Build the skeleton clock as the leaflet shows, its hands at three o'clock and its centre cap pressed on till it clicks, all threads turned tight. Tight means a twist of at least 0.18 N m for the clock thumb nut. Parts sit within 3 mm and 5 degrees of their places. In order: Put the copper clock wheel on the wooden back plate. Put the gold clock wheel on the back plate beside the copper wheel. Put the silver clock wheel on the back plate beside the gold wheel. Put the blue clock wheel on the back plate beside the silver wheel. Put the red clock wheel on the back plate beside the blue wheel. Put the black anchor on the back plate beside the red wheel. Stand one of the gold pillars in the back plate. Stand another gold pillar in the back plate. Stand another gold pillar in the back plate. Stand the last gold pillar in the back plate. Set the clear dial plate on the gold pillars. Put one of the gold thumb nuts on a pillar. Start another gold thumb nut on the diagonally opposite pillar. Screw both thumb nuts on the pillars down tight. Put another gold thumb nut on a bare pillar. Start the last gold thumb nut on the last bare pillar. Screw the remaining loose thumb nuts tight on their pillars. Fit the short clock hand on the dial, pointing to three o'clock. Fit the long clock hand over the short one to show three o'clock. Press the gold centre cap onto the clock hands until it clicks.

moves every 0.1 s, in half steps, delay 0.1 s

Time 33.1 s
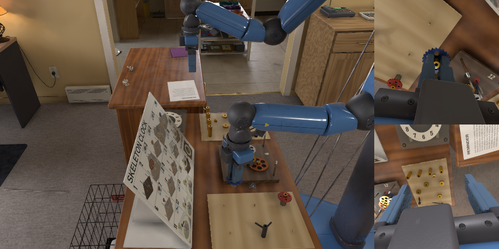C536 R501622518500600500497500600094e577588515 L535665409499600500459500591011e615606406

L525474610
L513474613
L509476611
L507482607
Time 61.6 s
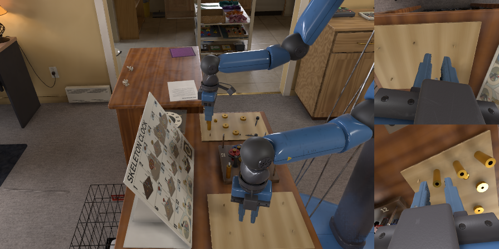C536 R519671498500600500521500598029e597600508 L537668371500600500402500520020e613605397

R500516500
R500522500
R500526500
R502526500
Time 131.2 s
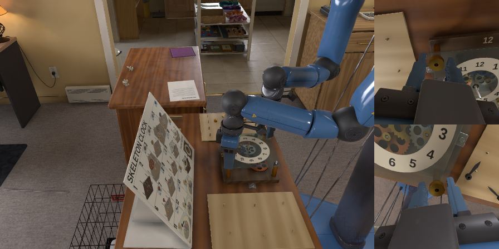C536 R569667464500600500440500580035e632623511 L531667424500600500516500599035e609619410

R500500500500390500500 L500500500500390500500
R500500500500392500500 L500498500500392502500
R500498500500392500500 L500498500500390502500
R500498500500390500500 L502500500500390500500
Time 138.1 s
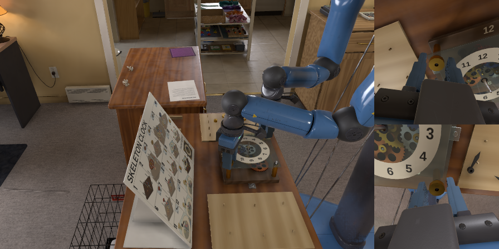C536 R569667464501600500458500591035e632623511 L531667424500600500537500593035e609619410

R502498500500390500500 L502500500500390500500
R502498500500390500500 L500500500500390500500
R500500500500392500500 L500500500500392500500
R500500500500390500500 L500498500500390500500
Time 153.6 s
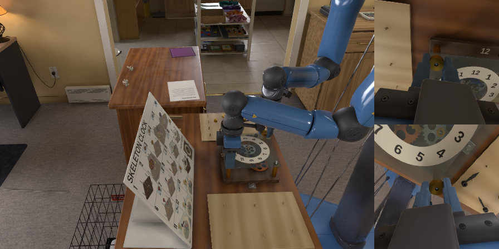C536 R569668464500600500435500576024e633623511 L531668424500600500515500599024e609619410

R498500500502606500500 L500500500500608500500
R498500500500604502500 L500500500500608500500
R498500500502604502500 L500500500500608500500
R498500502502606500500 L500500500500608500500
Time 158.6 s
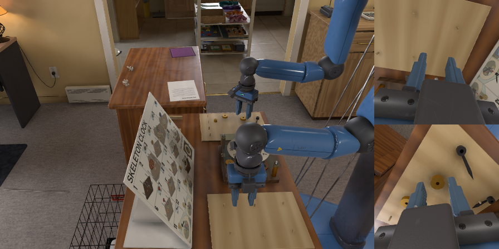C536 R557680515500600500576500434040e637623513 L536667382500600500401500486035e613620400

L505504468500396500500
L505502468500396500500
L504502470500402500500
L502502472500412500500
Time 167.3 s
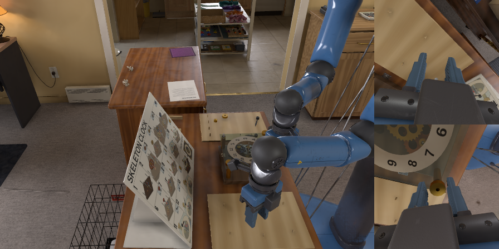C536 R570667425501600500588499548036e617618488 L543664367500600500413500451035e616620396

R500472504500498500500 L517490489500574500500
R492464519500490500500 L513492491500552500500
R485466543500482500500 L508494495500532500500
R476484572500472500500
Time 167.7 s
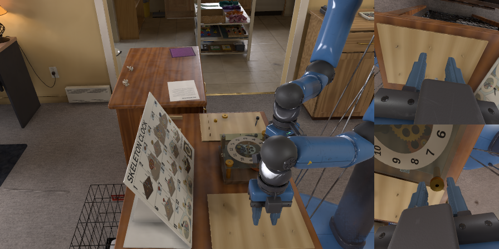C536 R570662427500600500586499551036e617618489 L547662364500600500400500503035e618621396

R468504596500462500500 L500500500498504500500
R463512607500456500500
R463514609500456500503
R463516609500456500500
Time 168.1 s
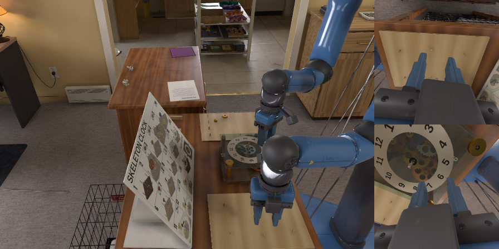C536 R563661446500600500569500572036e620621499 L548662364500600500401500510035e619621396

R461516609502454500500
R461514609502454502500
R463514611502454502500
R461514611502454500500
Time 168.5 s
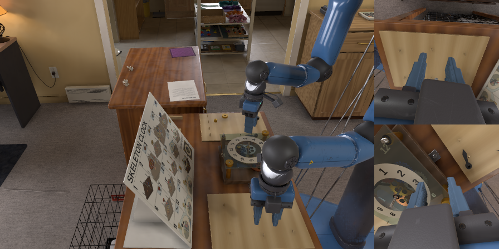C536 R554664471500600499540500592039e624623507 L548662364500600500401500510035e619621396

R461514611502456500500
R461514609500456500500
R461516609500454500503
R461518607502456502500
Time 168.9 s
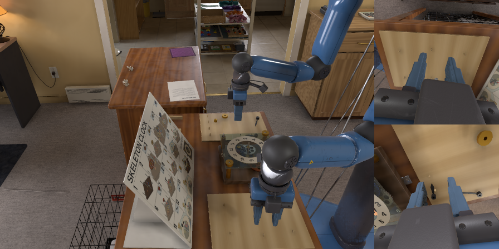C536 R546667495501600499507501600039e623623511 L548662364500600500401500510035e619621396

R464522601502460502500
R474534576502470500500
R482544547502480500500
R490544523502490502500
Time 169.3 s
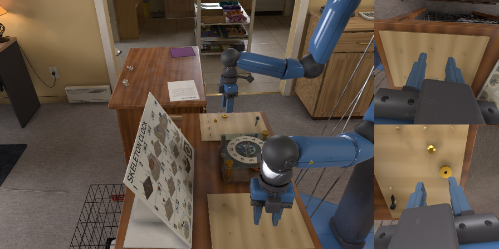C536 R539673516501600499477501597042e618622514 L548662364500600500401500510035e619621396

R497536510502496502500
R500518502
R500504500 L502498500
hold
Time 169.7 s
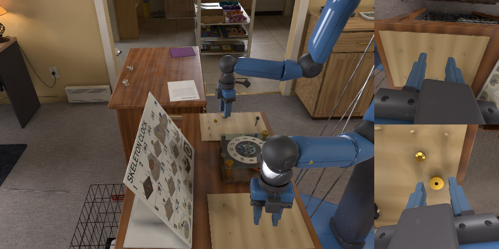C536 R538680520500600500472500596042e617622514 L548662364500600500401500510035e619621396

hold
hold
R500508500
R500518500 L500500500
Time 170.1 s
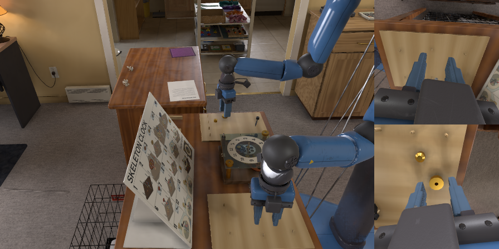C536 R538681520500600500472500596042e618622514 L548662364500600500401500510035e619621396

R500520500
R500516500
R500510500
hold
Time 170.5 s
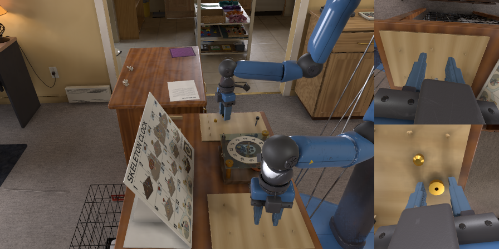C536 R538685520500600500472500596042e617622514 L548662364500600500401500510035e619621396

hold
R502500500500500500460
hold
hold
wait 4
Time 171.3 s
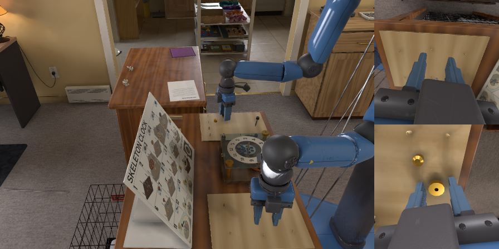C536 R538685520500600500472500596042e617622514 L548662364500600500401500510035e619621396

hold
hold
hold
hold
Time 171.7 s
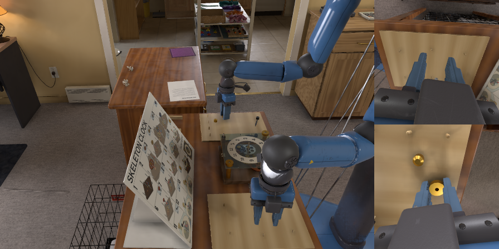C536 R538685520500600500472500596024e617622514 L548662364500600500401500510035e619621396

hold
R500488498 L507498517500492500500
R498476496500496500500 L513498537500482500500
R497468484500476500500 L525496568500468500500
R499466468500450498500 L535492595502454500500
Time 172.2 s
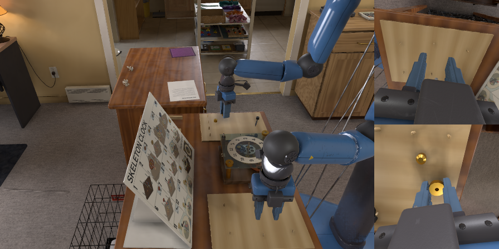C536 R537682519500600500468500595024e618622514 L550661370500600500400500500035e621622398

R498470452500424500500 L541492610502446500500
R495474437500406500500 L545492614500444500503
R493474431500400500500 L545492616500444500500
R491474431498396500500 L543494618502442500500
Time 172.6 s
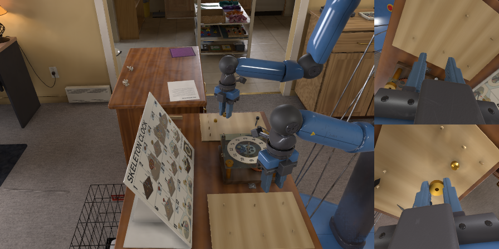C536 R537675507500600501419500559024e617622512 L559660394500600499408499460035e633623404

R493476431498396498500 L543494618502442498500
R495476433500398500500 L541496612502446498500
R495476433500396500500 L533510589502458500500
R493474431498396500500 L523528562502470500500
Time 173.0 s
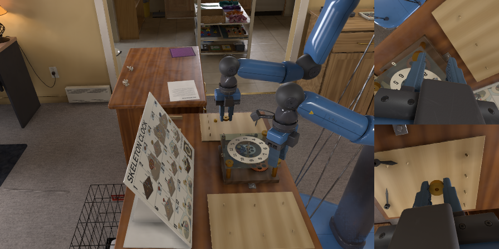C536 R535670492500600501402500483024e613621509 L568659419500600499432499426038e642623404

R493474431498396500500 L511538533502484500500
R493476431500396500500 L503536510502494500500
R493476431500396500500 L500522502
R493476433498400500500 L500506500
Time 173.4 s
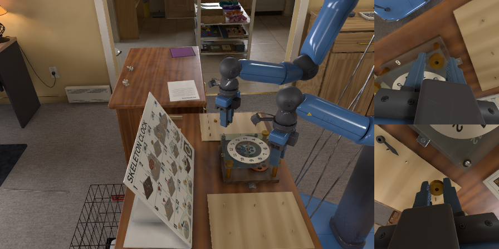C536 R534664476500600501444500417024e609619504 L570666425500600500441500419038e645623403

R497480444498412498500
R498488456500428500500
R496500472500454500500
R499512486500478500500
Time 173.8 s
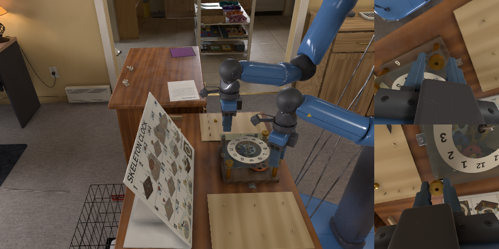C536 R533661464500600500503500400024e604617498 L570667425500600500441500419038e645623403

hold
R500502500
hold
R502500500500500500500
hold
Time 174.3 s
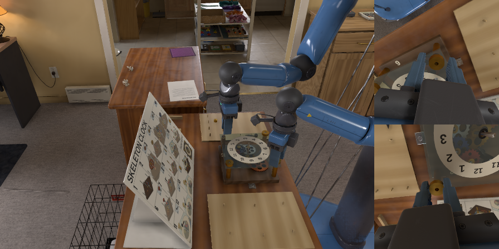C536 R533663463500600500509500400024e604616498 L570667425500600500441500420038e645623403

hold
hold
R490504499
R482510499
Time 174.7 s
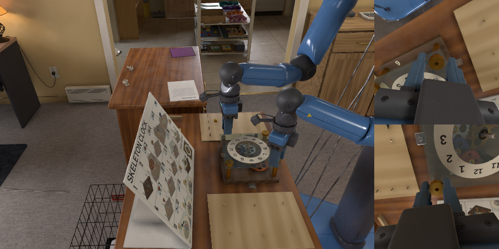C536 R533663463500600500509500400024e604617498 L570667425500600500441500420038e645623403

R486514501
R494514500
R500512500
R500516500
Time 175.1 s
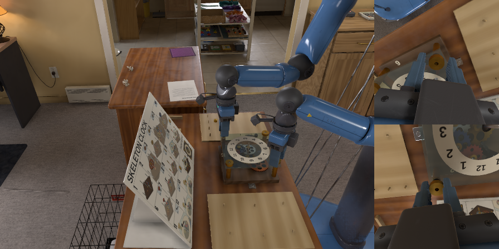C536 R530665463500600500509500400024e602616497 L570666425500600500441500420038e645623403

hold
hold
L500502500
L500502500500500500462
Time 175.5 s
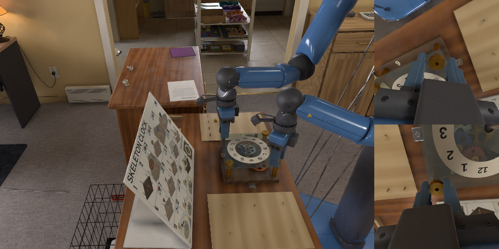C536 R530667463500600500509500400024e602616497 L570667425500600500441500420038e645623403

hold
hold
hold
hold
hold
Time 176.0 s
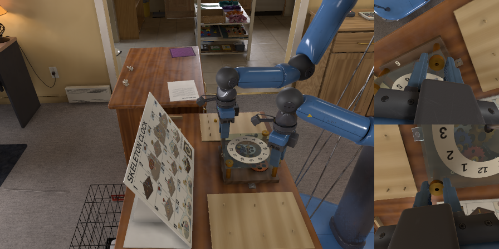C536 R530667463500600500509500400024e602616497 L570667425500600500441500419026e646623403

R498502500500508500500 L500500502500508500500
R498502500500548500500 L500500502500548500500
R498502500500592500500 L500500502500592500500
R498502500500610500500 L500500502500610500500
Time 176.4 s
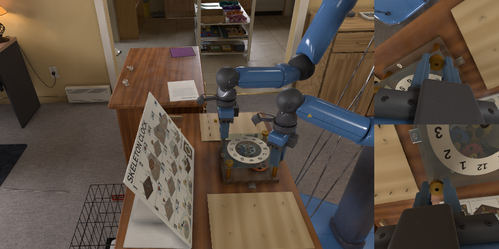C536 R530667463500600500493500400024e602616497 L570667425500600500429500430025e646623403

R498502500500614500500 L500500502500614500500
R498502502500614500500 L500500502500614500500
R498502502500614500500 L500500502500614500500
R500502500500614500500 L498500502500616500500
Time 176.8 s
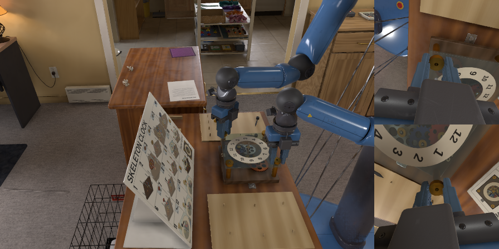C536 R530667463500600500421500439024e602616497 L570667425500600500400500507025e646623403

R500502500500614500500 L498500502500614500500
R500502500500616500500 L498500502500614500500
R500502500500616500500 L498500502500614500500
R500502500500614500500 L498500502500612500500
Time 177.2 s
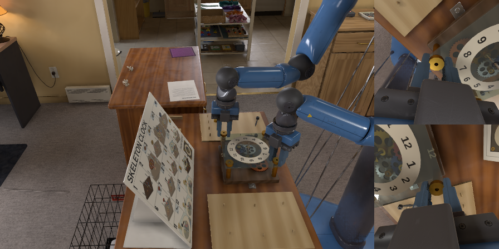C536 R530667463500600500402500522024e602616497 L570667425500600500443500582025e646623403

R500502500500614500500 L498500502500612500500
R500502500500614500500 L498500502500612500500
R500502500500614500500 L498500502500614500500
R500502500500614500500 L498500502500614500500
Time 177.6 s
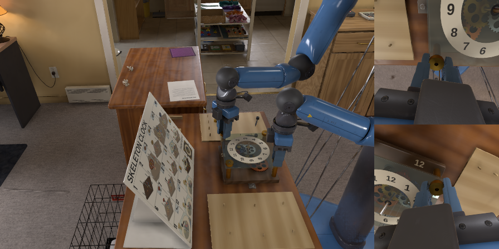C536 R530667463500600500455500589024e602616497 L571667425500600500525500597025e646623403

R500502500500614500500 L498500502500614500500
R500502500500614500500 L498500502500614500500
R500502500500614500500 L498500504500612500500
R500502500500614500500 L498500504502612500500
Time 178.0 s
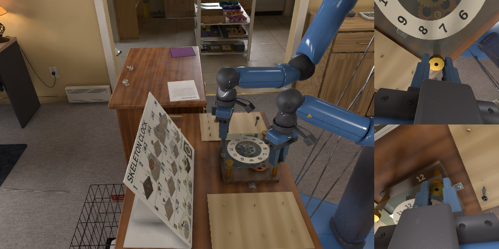C536 R530667463500600500539500592024e602616497 L570667425500600500591500542025e645623403

R500502500500614500500 L500500502502612500500
R498502500500614500500 L498500500500614500500
R498502500500614500500 L498500500500614500500
R498502500500614500500 L498500500502612500500
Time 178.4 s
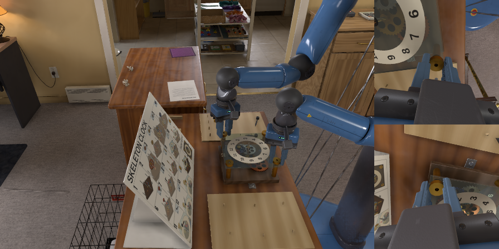C536 R530667463500600500596500529024e602616497 L570667425500600500591500458024e645623403

R498502500500614500500 L498500500502612500500
R498502500500614500500 L498500502500614500500
R498502500500606500500 L498500502500606502500
R498502500500564500500 L498500502502564500500
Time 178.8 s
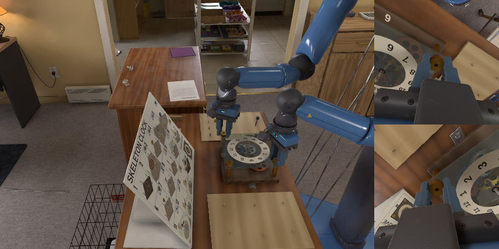C536 R530667463500600500584500445024e602616497 L571667425500600500526500404024e645623403

R498502500500522500500 L498500502502522500500
hold
hold
R498500500
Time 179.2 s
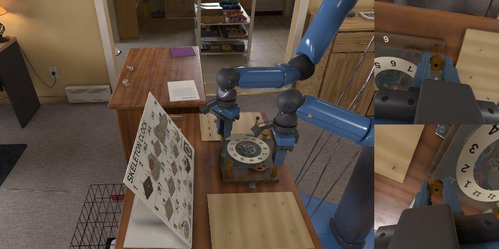C536 R530667463500600500565500424024e602616497 L571667425500600500497500400024e646623403

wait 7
R500500500500500500511 L496500502500500500511
hold
hold
L496500502502498502500
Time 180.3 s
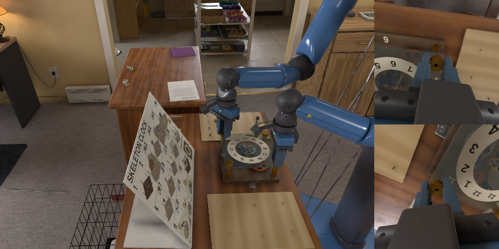C536 R530667463500600500565500424024e602616497 L571667425501600500497500400026e645623403

hold
L502500500
hold
hold
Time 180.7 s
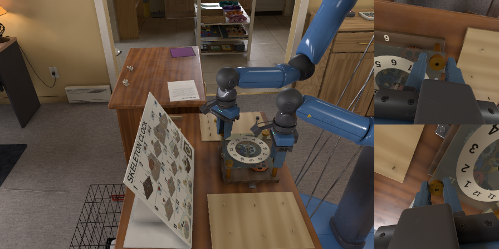C536 R530667463500600500565500424032e602616497 L570667425500600500497500400035e646623403

hold
R500500500500470500500 L500500500500470500500
R498502500500426500500 L500500500500426500500
R500502500500398500500 L500500500500398500500
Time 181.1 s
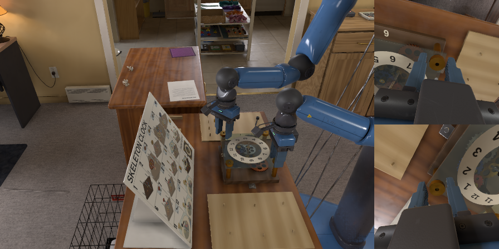C536 R530667463500600500577500436035e602616497 L570667425500600500515500401035e646623403

R500500500498390500500 L502500500500390498500
R500498500498392500500 L502500500500392498500
R500498500500392500500 L500498500500390500500
R500500500500390500500 L500498500500390500500
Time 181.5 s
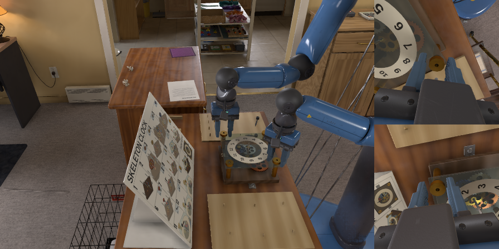C536 R530667463500600499599500514035e602616497 L570667425500600500583500445035e646623403

R500500500500390500500 L500500500500392500500
R500498500500390500500 L500500500500390500500
R502498500500390500500 L500500500500390500500
R502500500500390500500 L500500500500390500500
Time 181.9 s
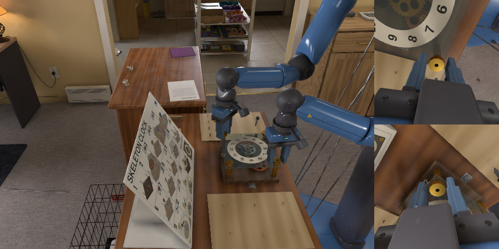C536 R530667463500600500555500584035e602616497 L570667425500600500597500526035e646623403

R500500500500392500500 L500500500500392498500
R500500500500392500500 L502500500500392498500
R500500500500390500500 L500498500500390500500
R500500500500390500500 L500498500500390500500
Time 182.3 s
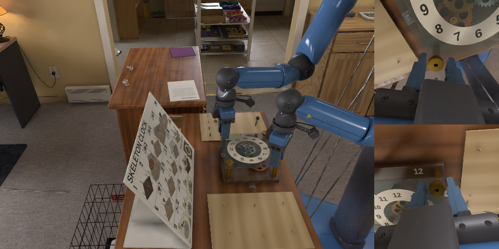C536 R530667463500600500474500597035e602616497 L570667425500600500545500589035e645623403

R500498500500390500500 L500500500500390500500
R502498500500392500500 L500500500500392500500
R500498500500390500500 L500500500500390500500
R500500500500390500500 L500500500500390500500
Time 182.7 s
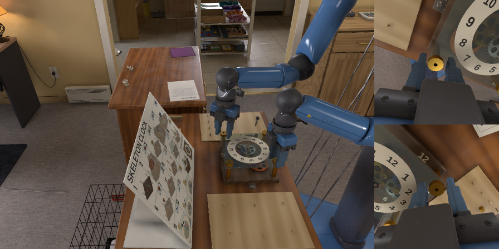C536 R530667463500600500410500545035e602616497 L570667425500600500463500593035e645623403

R500500500500392500500 L500500500500392500500
R502500500500392500500 L500498500500392500500
R500498500500390500500 L502498500500390500500
R500498500500390500500 L502500500500390500500
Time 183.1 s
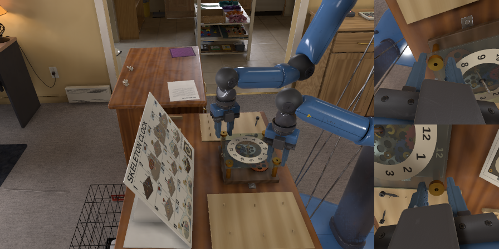C536 R530667463500600500407500463035e602616497 L570667425500600500406500534035e645623403

R500500500498390500500 L500500500500390500500
R500500500498390500500 L500500500500390500500
R500500502500392500465 L500500500500392500465
R500500500500420502500 L500500500500420500500
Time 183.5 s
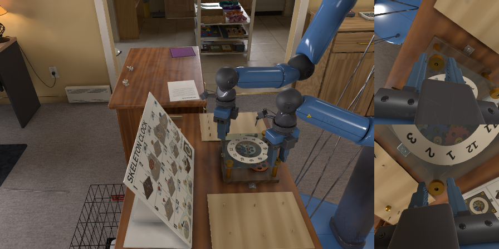C536 R530667463501600500467500406035e602616497 L570667425500600500412500452035e645623403

R500498500500466500500 L500500500500466500500
R502498500
R500498500500500500500 L500498500500500500500
hold
hold
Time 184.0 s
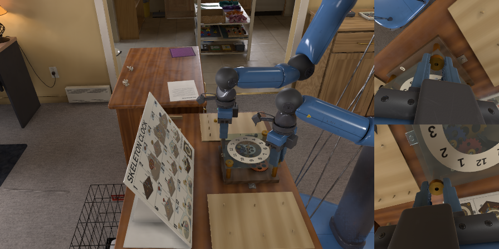C536 R530667463500600500492500400024e602616497 L570667425500600500428500431024e645623403

R500498500500530500500 L500498500500530500500
R500498500500574500500 L500498500500574500500
R500498500500602500500 L500498500500602502500
R500500500500608500500 L500498500500608502500
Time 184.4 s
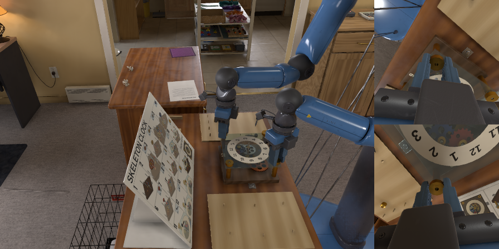C536 R530667463500600500456500410024e602616497 L570667425500600500407500462024e645623403

R500500500500610500500 L500498500500610500500
R500498500500610500500 L500500500500610500500
R500498500500610500500 L500498500500610500500
R500498498500610500500 L498498500500610500500
